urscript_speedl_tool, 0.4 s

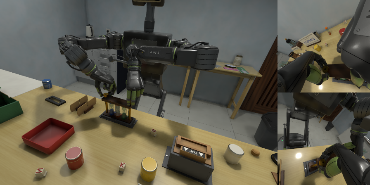R -141 332 580, 0 100 1, 92 -1 39, 22, tips 16 27 124, 23 63 125, 6 65 125, -10 42 56, -22 42 51. L -16 333 529, 0 100 0, -10 0 99, 22, tips 15 -28 124, 24 -65 125, 6 -65 124, -10 -42 56, -22 -42 50. Base. Camera 466, 3 48 88, 100 -7 0

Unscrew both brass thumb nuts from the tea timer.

speedl(in_tool([-0.001, 0.002, -0.005, 0.01, 0.00, 1.44]), a=5) # right
rq_move(178) # right
set_thumb([0.000, -0.004, 0.000]) # right
set_index([0.000, 0.009, 0.000]) # right
set_middle([0.000, 0.007, 0.000]) # right
set_ring([0.001, -0.003, 0.008]) # right
set_little([-0.002, -0.001, 0.003]) # right
speedl(in_tool([0.002, 0.001, -0.003, -0.03, 0.01, 1.45]), a=5) # left
rq_move(188) # left
set_thumb([0.000, 0.000, 0.000]) # left
set_index([0.000, -0.002, 0.000]) # left
set_middle([0.000, 0.000, 0.000]) # left
set_ring([0.000, 0.000, 0.000]) # left
set_little([0.000, 0.000, 0.000]) # left
set_base([0.000, 0.000, 0.000])
